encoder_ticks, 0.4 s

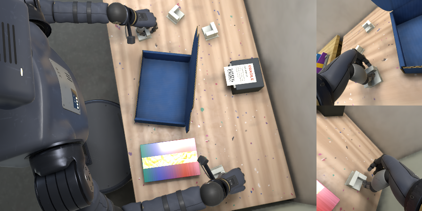R joints 0 22 4 94 25 -58 -6, 503 -349 68, 0 0 -100, 100 5 0, 20, tips 15 22 124, 16 71 125, 6 44 74, -10 40 66, -21 39 59. L joints -16 30 -10 106 12 -49 23, 412 291 33, 0 0 -100, -100 -1 0, 9, tips 16 -30 124, 16 -65 125, 6 -43 75, -10 -40 66, -21 -39 60. Torso joints 859. Base. Camera 259 -268 1266, 8 20 -98, 95 -32 1
2048,2296,2095,3117,2337,1383,1981,20,15,22,124,16,71,125,6,44,74,-10,40,66,-21,39,59,1870,2389,1932,3260,2181,1488,2311,9,16,-30,124,16,-65,125,6,-43,75,-10,-40,66,-21,-39,60,859,0,0,2048

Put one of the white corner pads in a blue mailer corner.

2048,2296,2095,3117,2337,1383,1981,20,15,22,124,15,71,125,7,44,74,-10,41,67,-21,39,60,1870,2389,1931,3259,2181,1488,2311,4,16,-31,124,15,-62,125,6,-44,74,-10,-41,66,-21,-39,59,859,0,0,2048
